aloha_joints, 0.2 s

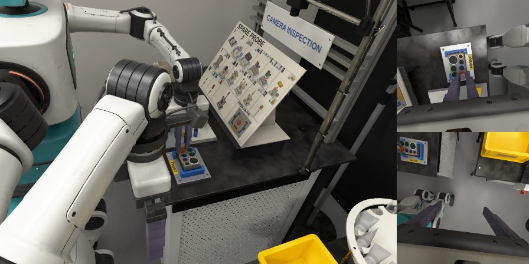R joints 106 97 -79 143 -69 107 -131, 230 -350 224, 0 0 -100, 0 -100 0, 128. L joints 83 8 -93 91 83 -86 -7, 413 -30 72, 0 0 -100, -100 1 0, 16. Torso joints 362. Base. Camera 179 -633 653, 33 70 -63, 93 -35 9
[1.456, 0.144, -1.617, 1.593, 1.453, -1.507, -0.128, 0.12, 1.850, 1.701, -1.375, 2.498, -1.202, 1.876, -2.291, 1.00, 0.362, 0.000, 0.000, 0.000]

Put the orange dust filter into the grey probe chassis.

[1.456, 0.144, -1.616, 1.592, 1.453, -1.506, -0.128, 0.24, 1.850, 1.701, -1.374, 2.497, -1.202, 1.876, -2.291, 1.00, 0.362, 0.000, 0.000, 0.000]
